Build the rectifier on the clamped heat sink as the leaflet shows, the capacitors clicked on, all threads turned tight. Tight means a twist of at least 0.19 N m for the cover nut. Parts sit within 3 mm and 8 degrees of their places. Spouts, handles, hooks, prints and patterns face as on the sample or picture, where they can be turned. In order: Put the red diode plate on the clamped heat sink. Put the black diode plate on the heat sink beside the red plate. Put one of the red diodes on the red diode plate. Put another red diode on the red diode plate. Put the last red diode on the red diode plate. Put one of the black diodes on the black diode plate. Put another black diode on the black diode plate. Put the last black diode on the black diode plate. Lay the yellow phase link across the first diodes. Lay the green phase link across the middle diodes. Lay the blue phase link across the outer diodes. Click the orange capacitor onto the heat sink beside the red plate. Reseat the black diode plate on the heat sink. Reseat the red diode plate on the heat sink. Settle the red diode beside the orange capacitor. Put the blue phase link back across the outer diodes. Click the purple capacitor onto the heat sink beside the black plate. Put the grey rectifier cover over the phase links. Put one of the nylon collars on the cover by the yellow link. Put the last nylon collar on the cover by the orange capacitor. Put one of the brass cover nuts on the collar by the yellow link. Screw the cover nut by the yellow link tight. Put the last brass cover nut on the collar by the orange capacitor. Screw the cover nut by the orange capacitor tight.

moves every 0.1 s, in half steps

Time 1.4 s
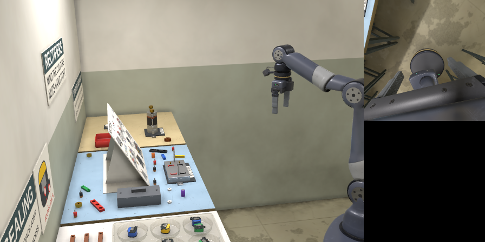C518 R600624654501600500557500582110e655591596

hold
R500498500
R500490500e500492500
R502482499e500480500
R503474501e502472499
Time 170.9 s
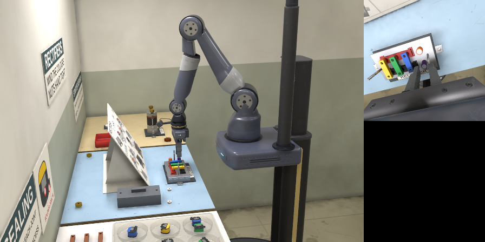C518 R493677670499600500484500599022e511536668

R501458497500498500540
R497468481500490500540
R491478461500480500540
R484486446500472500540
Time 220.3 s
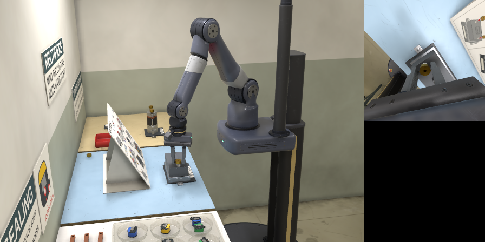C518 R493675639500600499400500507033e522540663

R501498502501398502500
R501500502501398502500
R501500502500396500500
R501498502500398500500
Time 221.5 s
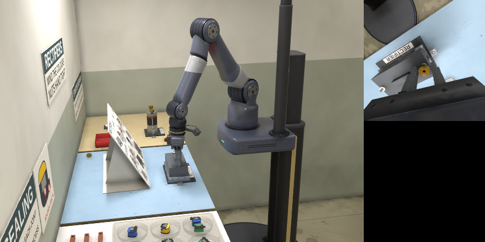C518 R493675639501600500493500400033e522540663

hold
hold
hold
R500498500498510501500
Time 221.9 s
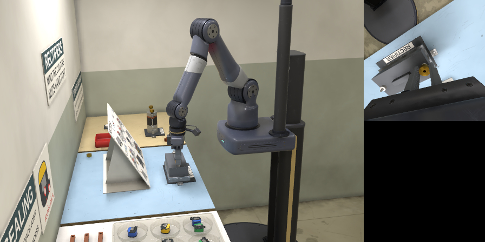C518 R493675639501600500492500400024e522540663

R500498500498536501500
R500498500500566500500
R501498502498588501500
R501498502498598501500
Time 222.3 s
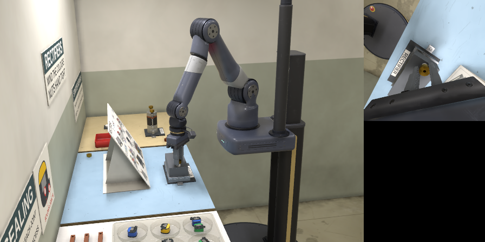C518 R493675639500600500451500413024e522540663

R501498502499602498500
R501498502497604499500
R501498502497606499500
R502498503499602498500
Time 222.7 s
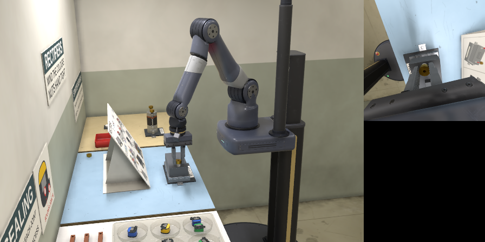C518 R493675639500600500401500483024e522540663

R502498503500604500500
R502498503500604500500
R504498502497604499500
R504498502497604499500
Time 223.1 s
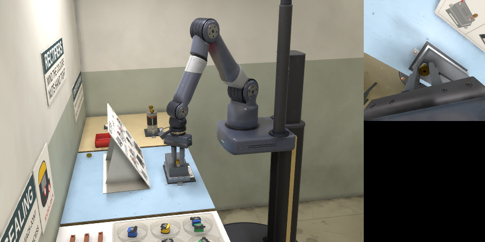C518 R493675639499600500419500558024e522540663

R504498502499604498500
R504498502499602498500
R504498502499602498500
R506498501499604498500
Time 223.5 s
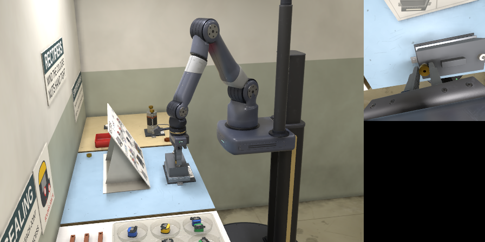C518 R493675639499600501484499599024e522540663

R506498501497604499500
R506498501497604499500
R506498501497604499500
R504498499497604499500
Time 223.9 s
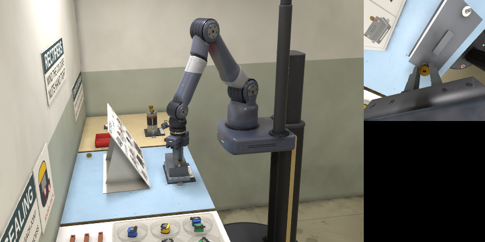C518 R493675640499600502558499581024e522540663

R504496499497604499500
R504496499497604499500
R504496499496602501500
R503496498496604501500
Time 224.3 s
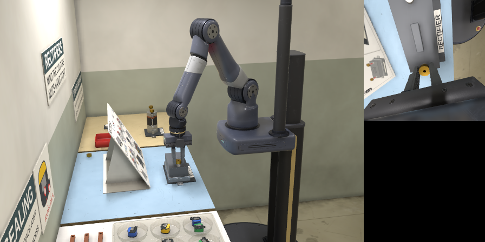C518 R493675640500600502597500526024e522540663

R503496498497604499500
R503496498497600499500
R503496498497588499500
R503496498498568501500
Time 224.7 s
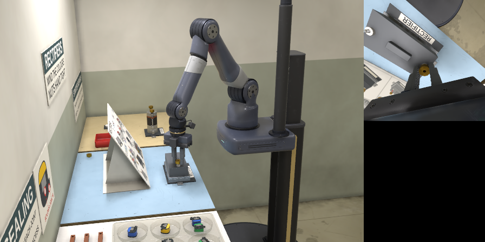C518 R493675640501600501588500453024e522540663

R502496499498536501500
hold
hold
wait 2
R502496499498500501510
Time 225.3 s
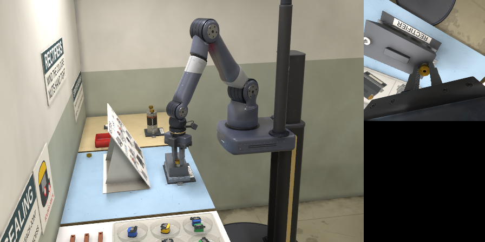C518 R493675640501600501580500440024e522540663

R502496499498500501509
hold
hold
R501500502500490500500
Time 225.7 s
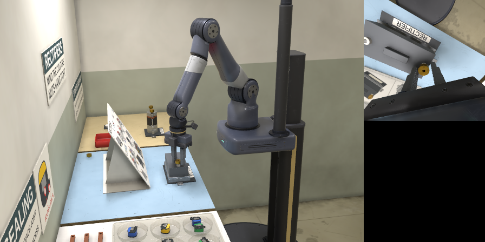C518 R493675639500600501580500440033e522540663

R501500502500462500500
R501498502500434500500
R501498502500412500500
R501498502500400500500
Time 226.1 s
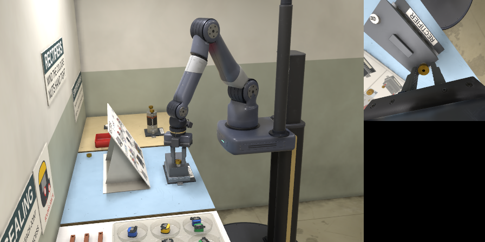C518 R493675639500600501598500481033e522540663

R499500503500396500500
R499500503500394500500
R501498502500396500500
R501498502501396502500
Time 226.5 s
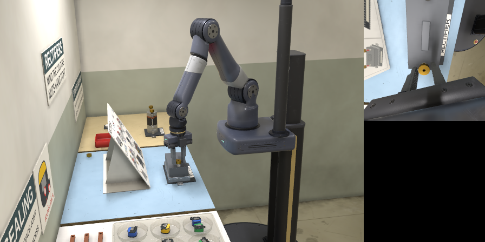C518 R493675639500600501582500557033e522540663

R501498502501396502500
R501500502500394500500
R501500502500394500500
R501498502500394500500
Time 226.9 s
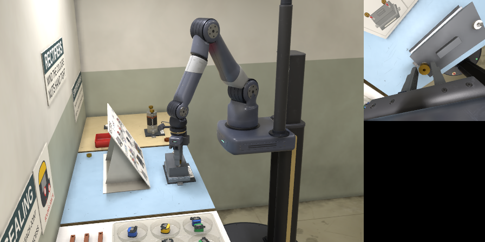C518 R493675639499600500516500599033e522540663

R501498502500396500500
R499498503500396500500
R501500502501396502500
R501500502501394502500
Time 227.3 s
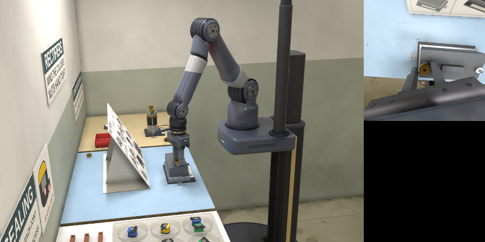C518 R493675639499600500441500581033e522539663

R501498502500394500500
R501498502500396500500
R501498502501396502500
R501500502501394502500
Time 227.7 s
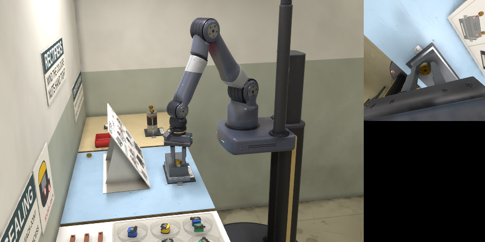C518 R493675639500600500403500524033e522539663

R501500502500394500500
R499498503500396500500
R499498503500396500500
R501498502501396502500
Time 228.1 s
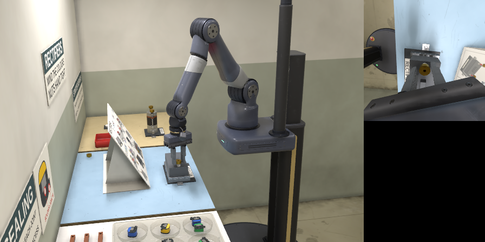C518 R493675639501600500421500438033e522540663

R501500502501396502500
R501500502500396500500
R501498502500396500500
R501498502500398500500
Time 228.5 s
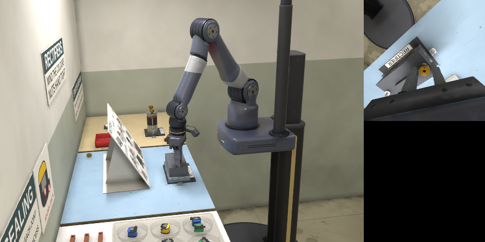C518 R493675639501600500489500401033e522540663

R501498502500412500500
R501500502498432501500
R501498502498462501500
R499498503
